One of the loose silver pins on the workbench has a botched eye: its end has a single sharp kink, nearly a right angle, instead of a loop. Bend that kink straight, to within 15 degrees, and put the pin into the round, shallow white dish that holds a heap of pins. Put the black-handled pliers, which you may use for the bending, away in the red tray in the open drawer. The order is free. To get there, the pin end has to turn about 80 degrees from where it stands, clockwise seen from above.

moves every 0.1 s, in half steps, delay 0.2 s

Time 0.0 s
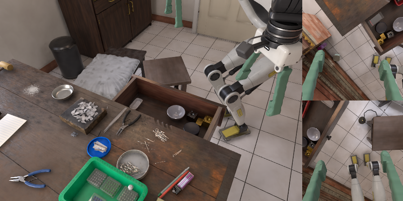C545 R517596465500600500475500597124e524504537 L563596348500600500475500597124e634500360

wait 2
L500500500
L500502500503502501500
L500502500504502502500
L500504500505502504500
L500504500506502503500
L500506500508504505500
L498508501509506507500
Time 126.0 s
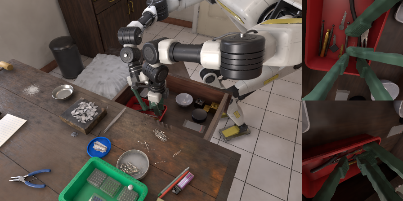C545 R487675409528575440588456485019e501606520 L499678407504599510536490593018e552575363

R508512493512526497481 L497512502504502500492
R509512492512526497500 L498512504
R508516493511524496500 L498512501502500499500
R506514494508516498500 L500510500
R505512497504508500500 L500506500
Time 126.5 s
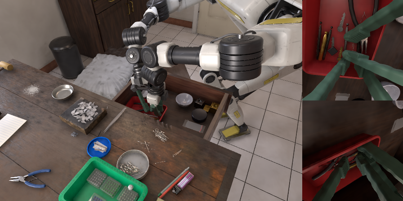C545 R489679407517580443580455461000e502608520 L498681408505599513537486592010e552576363

R503508498 L500502500
R502506499
hold
hold
hold
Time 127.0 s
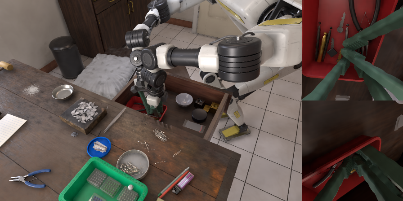C545 R490681407515582444579456457000e503609519 L498682408505599513537486592010e552577363

R500502500
R500504500
R500506500
hold
R500504500
R500504500
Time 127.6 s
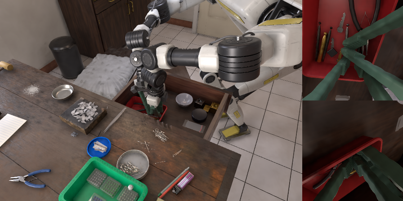C545 R490682407515582444579456457000e503610519 L498682408505599513537486592010e552577363

hold
hold
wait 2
R498504501
hold
hold
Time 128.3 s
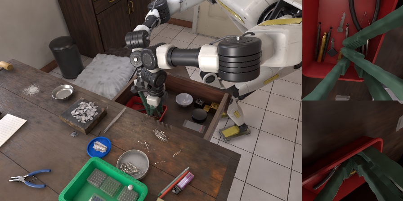C545 R490682407516581444579456457000e503610519 L498682408505599513537486592010e552577363

hold
hold
R497504502
hold
hold
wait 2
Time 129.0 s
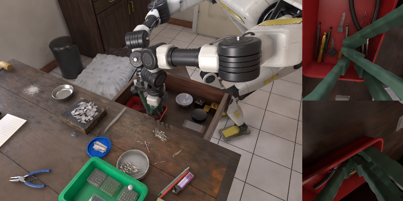C545 R489682407516581444579456457000e503610519 L498682408505599513537486592010e552577363

R498504501
hold
hold
R498504501
hold
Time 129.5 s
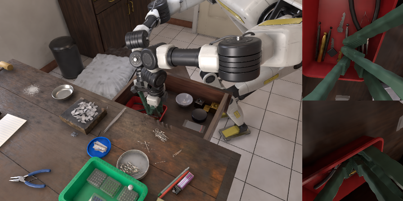C545 R489682407516581444579456457000e503610519 L498682408505599513537486592010e552577363

hold
R498504501
hold
hold
hold
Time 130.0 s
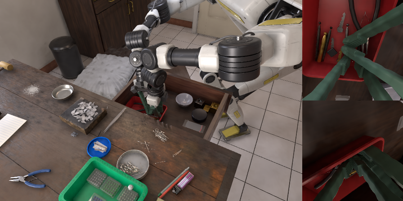C545 R489682407515582444579456457000e503610519 L498682408505599513537486592010e552577363

hold
R500500500
R500498500
R502496499
R502494499
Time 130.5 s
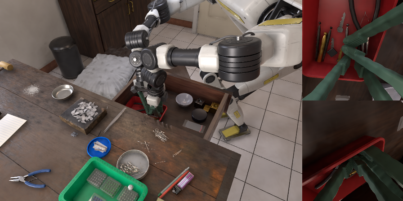C545 R489682407515582444579456457000e503610519 L498682408505599513537486592010e552577363

hold
R500498500
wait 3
R500502500
hold
R502504499
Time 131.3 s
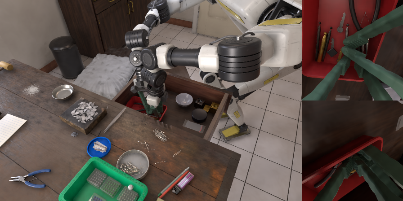C545 R489681407515582444579456457000e503609519 L498682408505599513537486592010e552577363

R502504499
R500504500
R498504501
hold
hold
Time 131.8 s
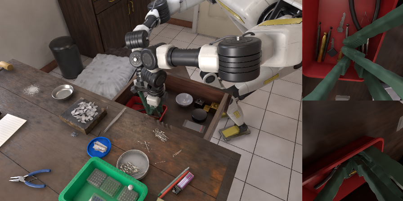C545 R489682407515581444579456457000e503610519 L498682408505599513537486592010e552577363

hold
L501502502
hold
hold
L500502500500500500490
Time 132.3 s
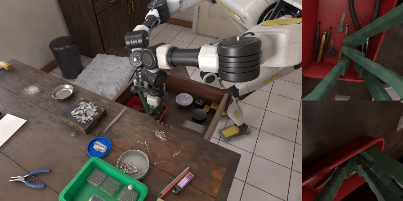C545 R489682407515581444579456457000e503610519 L498682408505599513537486592010e552577363

hold
hold
hold
hold
hold
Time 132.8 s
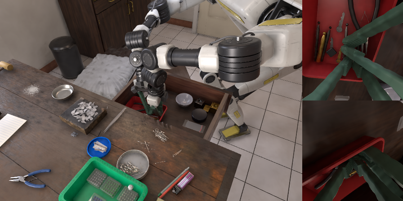C545 R489682407515581444579456457000e503610519 L498682408505599513537486592001e552577363

R502500499
R500496500
R500492500
R498488501 L500500500
R494476506 L500498500
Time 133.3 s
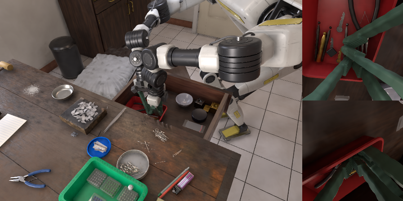C545 R489681407515582444579456457000e503609519 L498682408505599513537486592001e552577363

R492468510 L500496500
R492464510 L500490500
R490462511502500499510 L500482500
R494456513502500499508 L500470500
R498450515500500500514 L500460500
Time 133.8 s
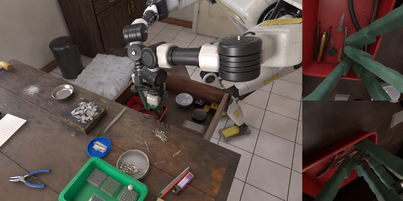C545 R487673410515582444579456457000e500605521 L498680408505599513537486592001e552576363

R501446518 L500452500
R502444515500500500508 L500450500e505468501
R504454511 L500458500e504470502
R502468508 L501468502
R500486504 L501484502
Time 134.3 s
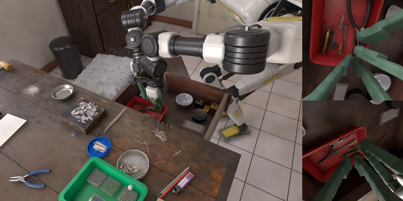C545 R487659413515582444579456457006e497599526 L498668408505599513537486592001e554569363

hold
R500500500
hold
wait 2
R500492507 L498488489
R496480516 L496474477
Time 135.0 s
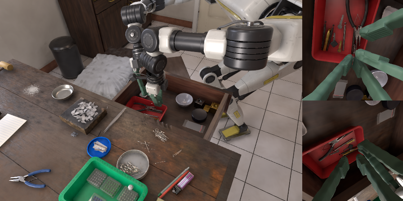C545 R487657414515582444579456457018e497598526 L498666408505599513537486592001e554568363

R492462530 L493458465495500503500
R489448541e481468539 L489450458490500506500
R487442545e481454546 L483446459482500513500
R487444545e484450544 L478448462475498517500
R490458534e491458536 L477450465472498519500
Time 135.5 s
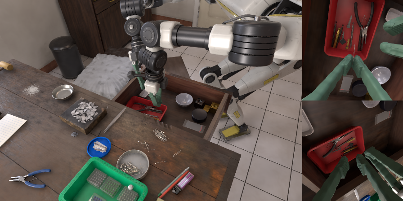C545 R485648421515582444579456457018e493591535 L496657400502600508537492593001e558561362

R494472522e495472524 L473454467472500519500
R497488511 L470460462472500516500
L466466455478498513500
L456480442485498509500e497486511
L450494432e494500506
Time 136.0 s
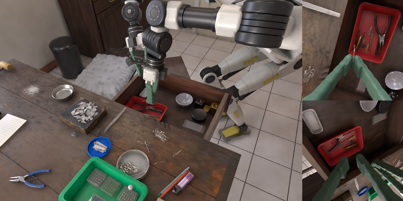C545 R484640428515582444579456457018e491585541 L489644390485598484535520591001e559553366

L453506437497500502500e490510503
L462516451e490518499
L476516472e496510498
L491514489
L498508497
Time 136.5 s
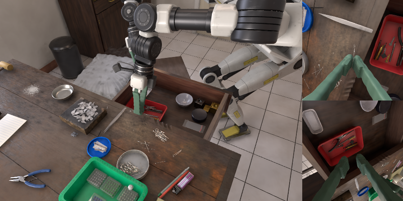C545 R483640428515582445579456457018e491585540 L477645375483596479534526590001e557555367

hold
hold
hold
R499500498496500498500 L491492505496506500500
R498498492494502497500 L480486509491512501500
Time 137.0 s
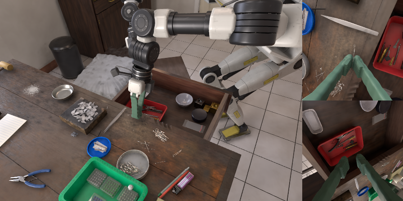C545 R484640428515582445579456457018e491585540 L477646374482596479534526590001e556555367

R495498487489504497500 L470480516487518501500
R493498481484506496500 L464476517482522501500
R492498479481508495500 L460474519481524500500
R489496478479508496500 L462474518481522500500
R491496477478506494500 L467478515484520500500
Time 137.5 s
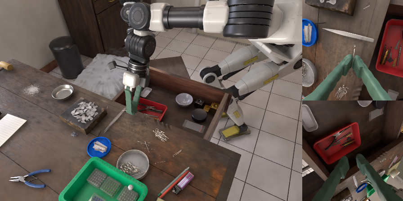C545 R482639424516576436576450459018e490591544 L470641377478593471547536581001e551552376

R491496477478508494497 L476484510487518501500
R493496476479508496500 L487492505488524495500
R493496476479508496500 L495496503487536487500
R491496477478508494500 L498498501484556477500e503484512
R491496477478506494500 L500500500481572472500
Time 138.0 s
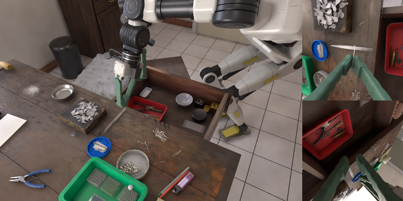C545 R480638418514561422571439464015e489603550 L464637380474589464564544563001e548549382

R491496477478506494500 L500500500477578469500
R491496477479508496500 L500500500477578469500e504480514
R492496479481508495500 L500500500477576469500e501492506
R491494480481508495500 L500500500477576469500
R491498477480508493500 L502502499477574469500
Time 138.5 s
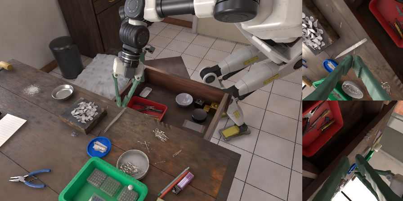C545 R478637412511545411566430472015e490614552 L463637380474590464596528499001e549545385

R492498479478508494500 L500500500478574471500e502498499
R492496479479508496500 L498498501480576470500
R491494480479506496497 L499500498479576468500e500500500
R492496479481506495500 L500500500477576469500
R491498480481508495500 L501502502478574471500e500506493
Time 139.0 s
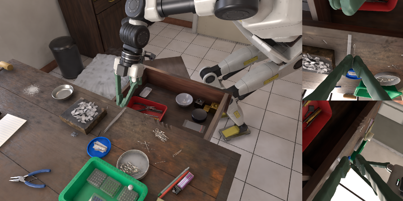C545 R476636406506528404561423482015e494626552 L463637380474590465574495433001e549545386

R494496478481508495500 L500498500478574471500
R494496478481508495500 L501500497477576469500e501502497
R493498476482506497500 L500500500477576469500e499504498
R494502471487504498500 L500500500480574470500
R497506464492504498500 L500500500481570472500e501502497
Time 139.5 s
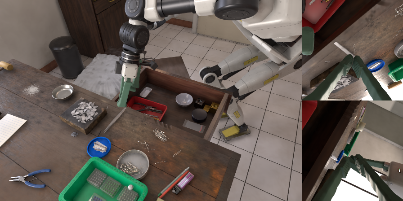C545 R473635401501510401556418492012e498636549 L464637380474590464508465407001e549545385

R500508461 L500498500484560477500e497514488
R501512458 L500500500488542484500e496518486
R499510454 L499502498493520492500
R500512456 L500502500
R500510461
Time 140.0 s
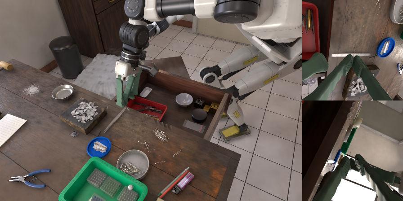C545 R473637390500505400555417495012e502636538 L463637380474590465454456423001e549547383

R500508465
R499506475
R501504486
R501502495
hold
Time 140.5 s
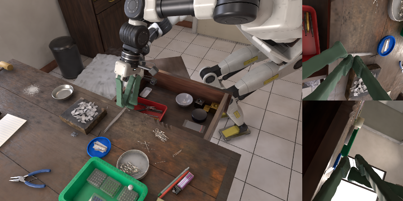C545 R472639381499505400555417495012e505633529 L463637380473590464454456423001e549547383

hold
R499500498 L498500497506490499500
R500500496 L497498495512480497500
R499500491 L498498492518474499500
R500502488 L498500489520472498500
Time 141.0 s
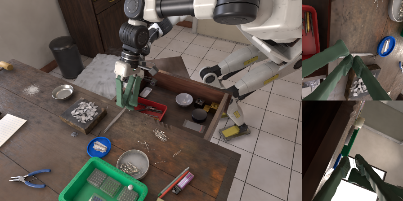C545 R473639380499505400555417495012e505633528 L463637380476591466457458420001e548548384

R502502487 L497500488520472498500
R502502487 L497500490518474499500
R500500488 L499500494513480499500
R499500487 L500500496509486499500
R500500488 L499498498504492500500
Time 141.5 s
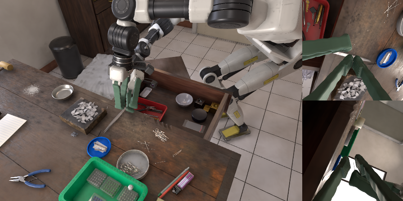C545 R473640377499505400555417495012e507631524 L463637377484596477479474406001e545552384

R500502488
R499502491
R500500493
hold
hold
